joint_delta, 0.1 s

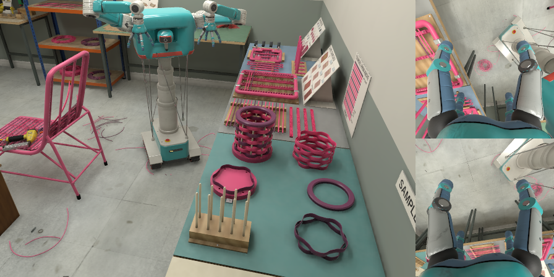R joints 111 69 -82 109 -63 92 153, 404 -221 304, 0 0 -100, 0 100 0, 126, tips 0 -73 123, 72 0 123, 0 72 123, -72 0 123. L joints 87 60 -51 110 -74 108 -19, 406 217 289, 0 0 -100, 0 -100 0, 126, tips 0 73 123, 73 0 123, 0 -73 123, -73 0 123. Torso joints 417. Base. Camera 2340 -470 880, -79 28 -54, 32 95 2

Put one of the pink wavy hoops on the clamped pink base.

R500501500502501500501500 L500501500502501500502500 B535503436
